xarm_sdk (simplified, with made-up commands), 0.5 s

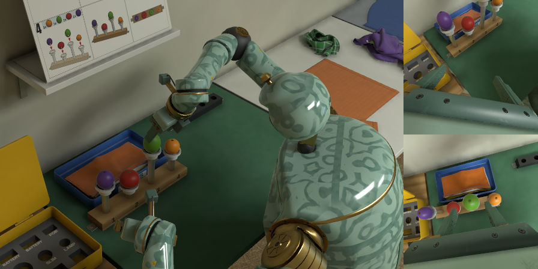R 513 -150 222, 44 -24 -87, -47 -88 0, 63. L 469 122 133, 34 -65 -68, -94 -22 -26, 110. Base. Camera 172 1055 1172, 15 -78 -60, -97 -24 7
right.set_servo_cartesian([513.2, -150.5, 221.6, 179.7, -29.8, -27.7])
right.set_gripper_position(484)
left.set_servo_cartesian([468.8, 122.0, 132.8, -158.9, -43.2, -91.4])
left.set_gripper_position(847)
base.move(0.0, 0.0, 0.0)

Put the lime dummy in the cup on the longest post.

right.set_servo_cartesian([493.5, -157.5, 230.6, 179.7, -29.7, -27.8])
right.set_gripper_position(708)
left.set_servo_cartesian([469.2, 121.7, 132.5, -159.0, -43.2, -91.4])
left.set_gripper_position(850)
base.move(-0.1, -0.1, 0.0)
